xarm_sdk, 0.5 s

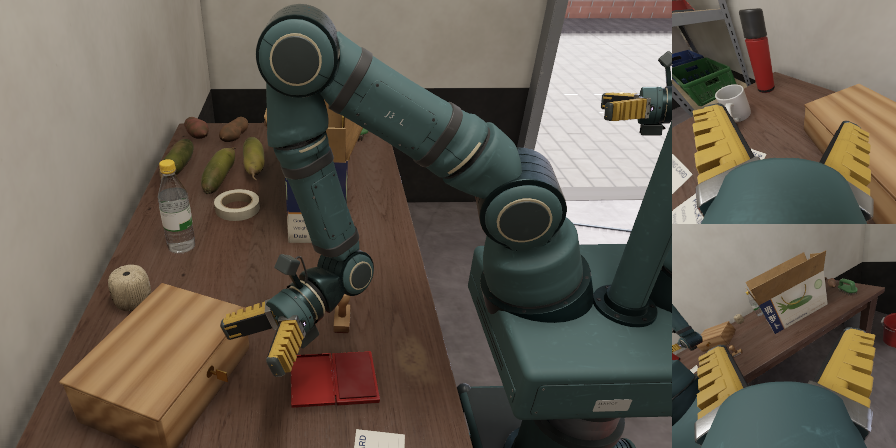R 414 -102 346, 37 92 -16, 90 -40 -19, 87. L -58 566 180, -64 74 -21, 76 61 -22, 87. Camera -606 463 754, 83 -3 -55, -3 -100 1
right.set_servo_cartesian([413.8, -102.2, 346.0, -129.7, -75.5, 16.9])
right.set_gripper_position(848)
left.set_servo_cartesian([-57.7, 565.9, 179.5, -133.6, -72.5, 83.5])
left.set_gripper_position(848)

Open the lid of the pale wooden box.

right.set_servo_cartesian([413.8, -102.4, 345.9, -129.6, -75.5, 16.8])
left.set_servo_cartesian([-80.5, 578.7, 157.8, -128.3, -73.5, 78.4])
